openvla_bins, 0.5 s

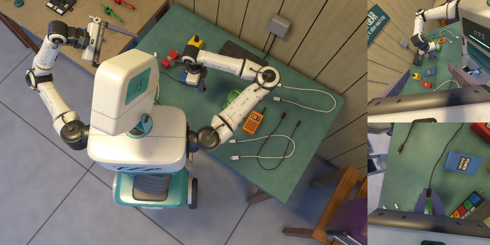R 83 -161 1325, 22 38 90, 29 -90 31, 16. L -204 -261 1084, 81 13 57, -22 97 8, 128. Base. Camera 2095, -3 -33 -94

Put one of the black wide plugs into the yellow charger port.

187 110 135 126 104 62 0 128 128 128 128 128 128 255 128 128 128
